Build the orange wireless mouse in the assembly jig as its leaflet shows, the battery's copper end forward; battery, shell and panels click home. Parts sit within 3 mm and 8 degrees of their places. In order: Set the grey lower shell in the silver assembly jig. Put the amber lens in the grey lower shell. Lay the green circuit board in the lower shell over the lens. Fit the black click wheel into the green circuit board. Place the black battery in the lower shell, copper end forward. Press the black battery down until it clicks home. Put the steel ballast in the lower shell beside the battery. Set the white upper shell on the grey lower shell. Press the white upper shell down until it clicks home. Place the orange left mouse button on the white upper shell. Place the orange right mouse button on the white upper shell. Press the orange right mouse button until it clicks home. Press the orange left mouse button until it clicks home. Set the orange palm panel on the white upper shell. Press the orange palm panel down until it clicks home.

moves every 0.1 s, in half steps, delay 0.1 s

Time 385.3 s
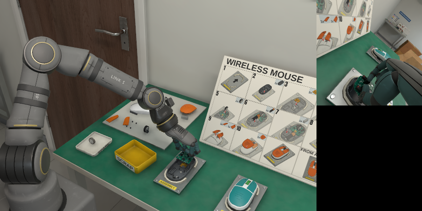C534 R520675451507599510581500441004t515526590i516549592m506537554e425591451

R499520497507498490500
R499520497507498490500
R499518497
R500514500
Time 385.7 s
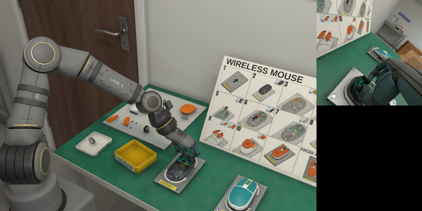C534 R520678451512598513581498441004t515526590i516549592m506537554e425592452

R501510503
R501506503501500498500
R502504504
R503502502
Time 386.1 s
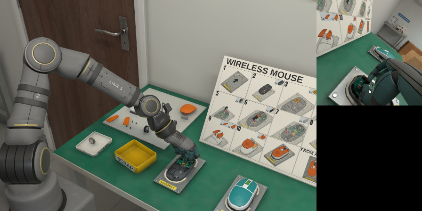C534 R520680451513598514581498442004t515526590i516549592m506537554e425592453

R503502499
R504500498
R502502497498500503500
R501504498495500504500
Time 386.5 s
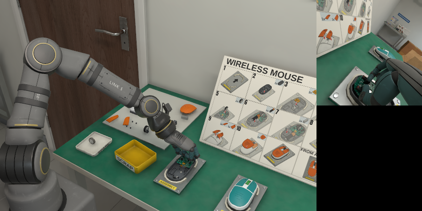C534 R520680451513598514581497442004t515526590i516549592m506537554e425592453

R500506500490500508500
R501508503486500510500
R502508504485500512500
R502508504485500512500
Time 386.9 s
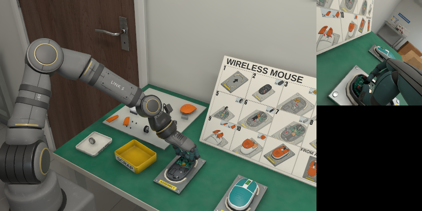C534 R520681451510599510581498442004t515526590i516549592m506537554e426593454

R502506501489500509500
hold
hold
hold
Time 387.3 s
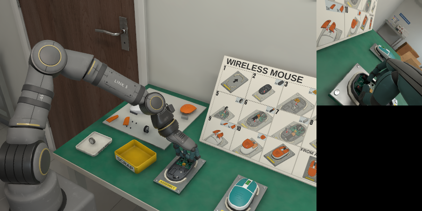C534 R520682451505600504581498442004t515526590i516549592m506537554e427595455

hold
Rt501503499i500497499
Rt500501500i500499500
Rt500499500i500501500
Rt500498500
Rt500497500i500503500
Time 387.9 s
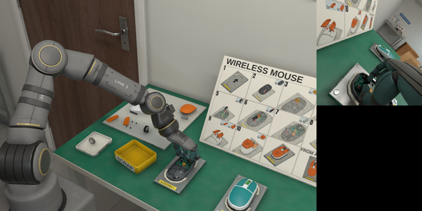C534 R520682451505600503581498442005t515525590i515550592m506537554e427595455

Ri500503500
Ri500504500m500500501
R502500501t499501500i499503500m500499504
Rm500500505
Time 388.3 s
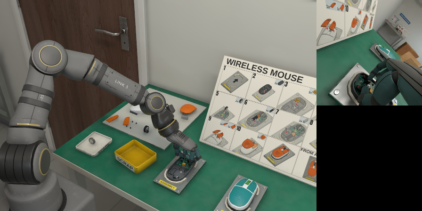C534 R520682451505600503581498442010t515523590i515553592m506537555e428595455

Rm500500505
Rm499500504
hold
Rm500500502
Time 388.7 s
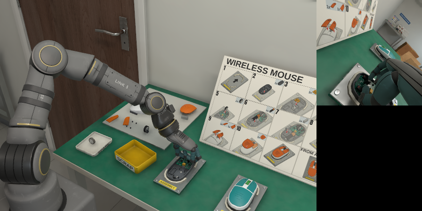C534 R520682451505600503581498442009t514524590i515555592m505536562e428596456

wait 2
R500478500t500499500i500501500
R498456503
R486438517
R473436537499500502500
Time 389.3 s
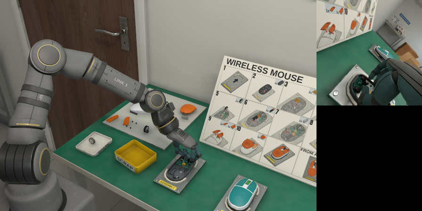C534 R519677452505600504581498442010t514523590i515555592m506537562e426594454

R451454566
R431474591498500503500
R417490608497500505500
R409498617
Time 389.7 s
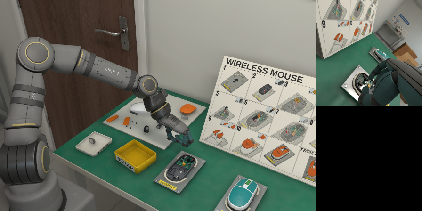C534 R511672463504600503581498442010t514523590i515556592m506537562e418593454

R407500620497500505500
R407502620497500505500
R410502615
R417502605498500503500
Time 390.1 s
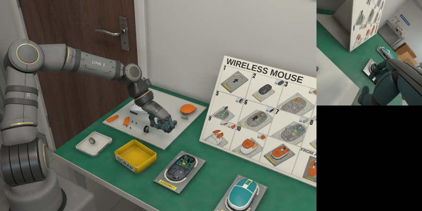C534 R497672480502600501581499442010t514523590i515556592m506537562e410596457

R431502588498500503500
R447500568
R466500543
R483500522
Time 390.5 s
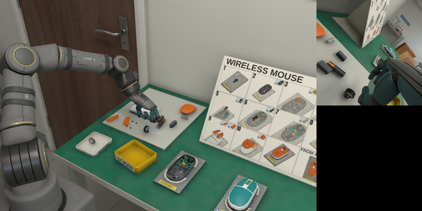C534 R488672491501600500581499442010t514523590i515556592m506537562e407599459

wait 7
R503498499
hold
hold
hold
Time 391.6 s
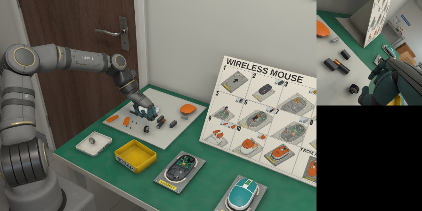C534 R487672493500600500581499442010t514523590i515556592m506537562e406599459

R501518498
R501536498502498501500
R501548498
R501548498
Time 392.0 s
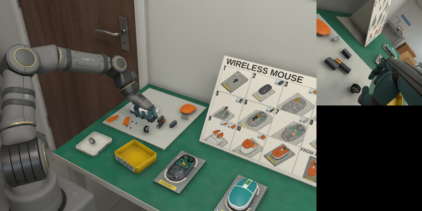C534 R487676493500600500582500442010t514523590i515556592m506537562e407601460

R501542498
R501538498
hold
hold
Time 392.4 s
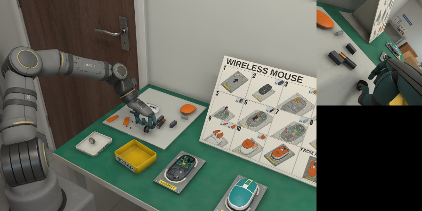C534 R487682493500600500582500442010t514523590i515556592m506537562e407603462

R503506499
Rt500503500i500497500
Rt500505500i500495500
hold
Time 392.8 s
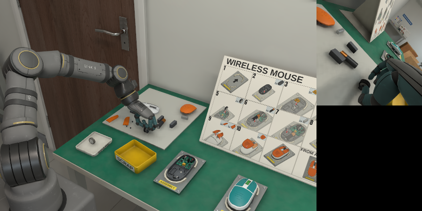C534 R487682493500600500582500442007t514525590i515553592m506537562e407603462

Ri500495500
Ri500495500
Rt500501500i500495500
Rt500502500i501495500
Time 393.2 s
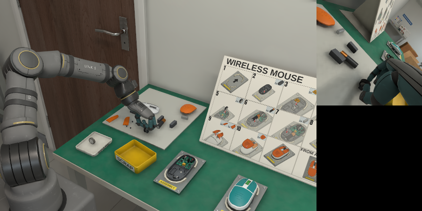C534 R487682493500600500582500442002t514528590i515548592m506537562e407603462

Rt500503500i501495499
Rt500499500i500499499
Rt500502499i500498498m500500499
Rt501503498i501497498m500500497
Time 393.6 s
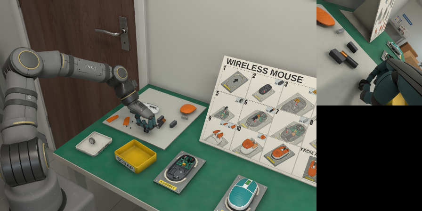C534 R487682493500600500582500442001t514528591i516546592m506537562e407603462

Rt501505498i501496498
Rm500500497
Rm500500497
hold
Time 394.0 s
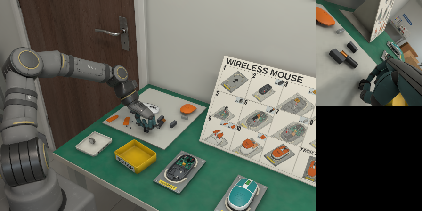C534 R487682493500600500582500442000t515529590i516545592m506537558e407603462

Rm500500497
hold
R500496500
R500480500m500501498
R501462498
R508444491
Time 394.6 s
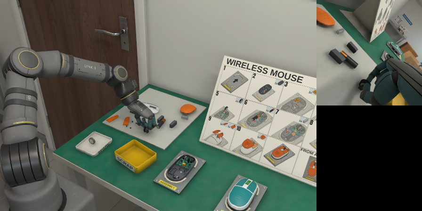C534 R487681493500600500582500442000t515529590i516546592m506537555e407602461

R516438480
R534448457498500499500
R551462435e512476482
R568478413
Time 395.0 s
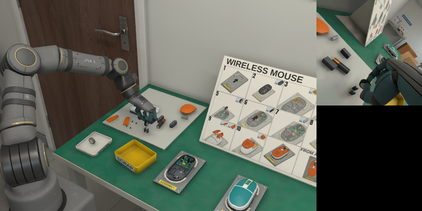C534 R488674491500600500582500443000t515529590i516545592m506538554e407599459

R578488398
R584492390498502499500
R586494387
R587496385498502496500
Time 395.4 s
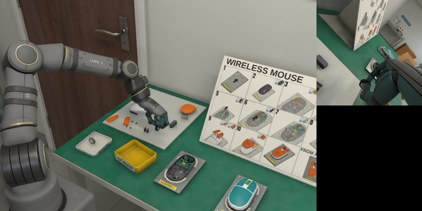C534 R500671476501600500582499442000t515529590i516545592m506538554e413595456

R589496386
R583498392
R575502403
R558512425
